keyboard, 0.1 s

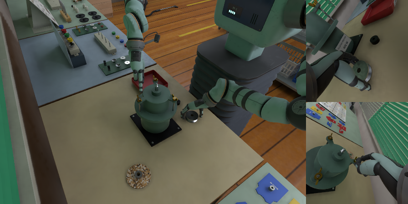R -46 458 542, 0 100 0, -4 0 -100, 0, tips 27 66 80, 24 89 104, 5 34 54. L 190 668 546, 0 100 -1, 100 0 5, 69, tips 13 2 105, 20 -80 106, 6 -80 106. Base. Camera 686, 1 73 69, 100 -2 0

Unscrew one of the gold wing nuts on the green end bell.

L> d1 r2
